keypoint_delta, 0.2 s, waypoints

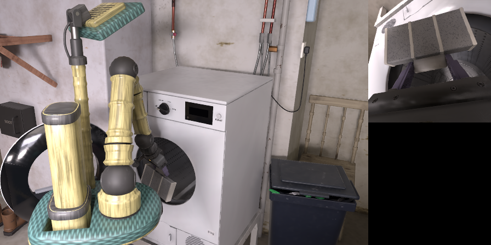R -96 699 1329, 27 85 45, -70 -15 70, 69. Camera 1499, 1 33 94, 100 -2 0

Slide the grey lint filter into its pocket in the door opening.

R508552528522467542509493504
